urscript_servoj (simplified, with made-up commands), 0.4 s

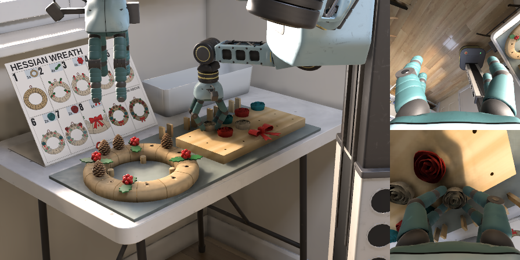R joints -29 15 36 102 28 -86 -39, 220 -485 52, 0 0 -100, 99 16 0, 27, tips 19 -22 131, 19 22 131, -19 22 130, -19 -22 131. L joints 120 69 -106 110 104 -98 131, 427 306 442, 0 0 -100, 0 -100 0, 112, tips 19 66 131, 19 -66 131, -19 -66 131, -19 66 131. Torso joints 810. Base. Camera 341 1298 754, -4 -93 -37, -100 5 -1
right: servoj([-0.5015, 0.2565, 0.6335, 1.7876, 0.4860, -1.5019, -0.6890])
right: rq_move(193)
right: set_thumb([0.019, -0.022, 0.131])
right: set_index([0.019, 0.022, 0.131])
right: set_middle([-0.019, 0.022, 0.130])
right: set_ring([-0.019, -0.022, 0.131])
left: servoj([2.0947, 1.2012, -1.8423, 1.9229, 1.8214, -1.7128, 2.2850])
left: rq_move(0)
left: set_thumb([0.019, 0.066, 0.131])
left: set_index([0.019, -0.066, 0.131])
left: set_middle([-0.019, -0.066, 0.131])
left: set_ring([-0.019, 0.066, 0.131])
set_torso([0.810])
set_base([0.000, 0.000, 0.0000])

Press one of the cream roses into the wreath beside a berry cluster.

right: servoj([-0.5026, 0.2574, 0.6356, 1.7898, 0.4878, -1.5045, -0.6892])
right: rq_move(234)
right: set_thumb([0.018, 0.002, 0.119])
right: set_index([0.019, -0.016, 0.109])
right: set_middle([-0.019, -0.016, 0.110])
right: set_ring([-0.019, 0.015, 0.110])
set_base([0.000, 0.000, 0.0002])
